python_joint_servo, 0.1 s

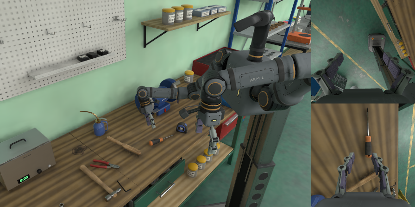R joints 19 23 74 32 -108 -24, 461 -335 982, -22 19 -96, -32 91 25, 50. L joints 2 139 116 137 -72 17, 403 337 1372, 0 0 -100, 0 -100 0, 106. Torso joints 931. Camera 717 965 1931, -18 -84 -51, -98 20 3
right.servo_j([0.334, 0.399, 1.294, 0.551, -1.888, -0.425])
right.gripper.move(0.050)
left.servo_j([0.028, 2.430, 2.021, 2.384, -1.261, 0.304])
left.gripper.move(0.106)
torso.move(0.931)

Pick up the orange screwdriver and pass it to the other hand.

right.servo_j([0.374, 0.225, 1.174, 0.266, -1.871, -0.501])
right.gripper.move(0.047)
left.servo_j([0.030, 2.427, 2.022, 2.384, -1.263, 0.305])
